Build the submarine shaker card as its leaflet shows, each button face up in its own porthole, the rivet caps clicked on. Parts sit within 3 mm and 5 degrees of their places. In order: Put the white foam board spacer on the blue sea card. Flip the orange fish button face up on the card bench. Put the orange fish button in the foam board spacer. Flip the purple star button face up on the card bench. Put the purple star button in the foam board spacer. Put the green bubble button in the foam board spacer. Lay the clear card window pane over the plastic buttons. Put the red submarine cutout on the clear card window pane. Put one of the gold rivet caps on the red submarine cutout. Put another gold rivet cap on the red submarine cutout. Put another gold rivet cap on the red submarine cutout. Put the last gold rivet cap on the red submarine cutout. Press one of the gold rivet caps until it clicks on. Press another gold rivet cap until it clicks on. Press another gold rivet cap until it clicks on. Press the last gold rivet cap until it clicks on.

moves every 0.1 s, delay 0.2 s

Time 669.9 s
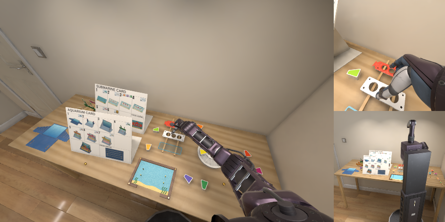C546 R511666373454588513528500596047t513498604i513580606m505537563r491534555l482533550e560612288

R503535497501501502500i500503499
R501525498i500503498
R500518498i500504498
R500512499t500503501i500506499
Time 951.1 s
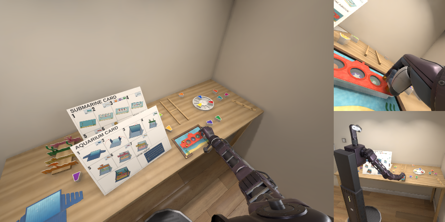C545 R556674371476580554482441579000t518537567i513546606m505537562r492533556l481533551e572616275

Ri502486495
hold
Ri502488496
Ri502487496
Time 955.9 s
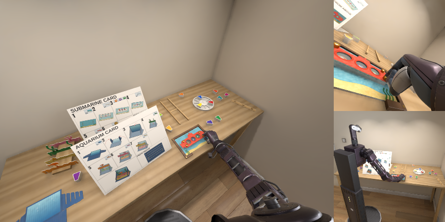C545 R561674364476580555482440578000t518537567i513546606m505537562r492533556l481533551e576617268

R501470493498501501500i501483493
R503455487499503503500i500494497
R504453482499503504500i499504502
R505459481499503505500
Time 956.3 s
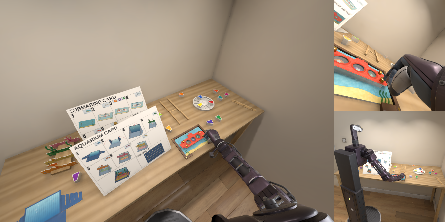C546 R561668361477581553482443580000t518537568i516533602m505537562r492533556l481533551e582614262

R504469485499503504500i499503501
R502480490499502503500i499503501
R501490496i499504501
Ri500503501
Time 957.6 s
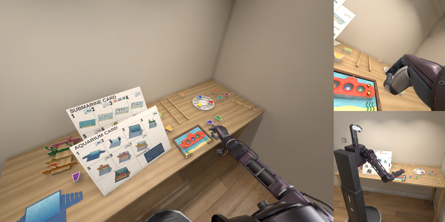C546 R563649353474581553491443582007t516530592i514559608m504540583r491532570l483530558e594605251

Rt499490498i502508498m500514500l499532497
Rm500508500r500509498l501511495
Rl501506497
hold
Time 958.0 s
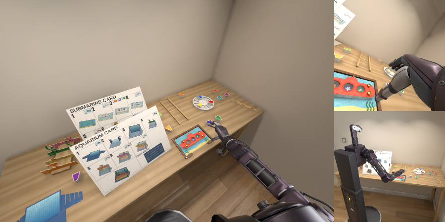C546 R563649353474581553491443582080t513492604i518585606m503584605r489587603l476582589e594605251

hold
hold
hold
hold
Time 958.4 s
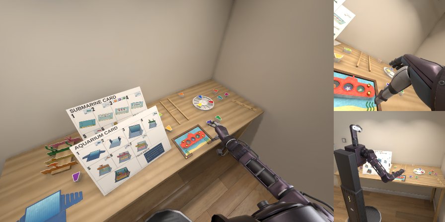C546 R563649353474581553491443582081t512489603i518588605m503589605r489590602l477587586e594605251

hold
hold
hold
hold
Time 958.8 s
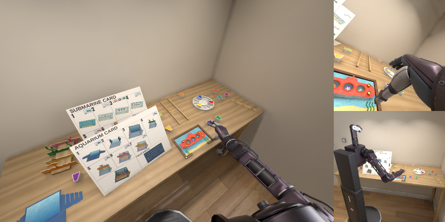C546 R563649353474581553491443582081t512489603i518588605m503589605r489590602l477587586e594605251

hold
hold
hold
hold
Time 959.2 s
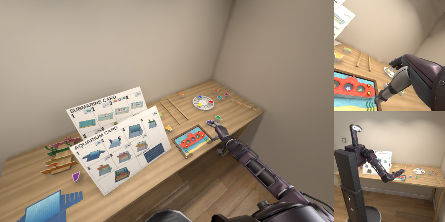C546 R563649353474581553491443582081t512489603i518588605m503589605r489590602l477587586e594605251

done
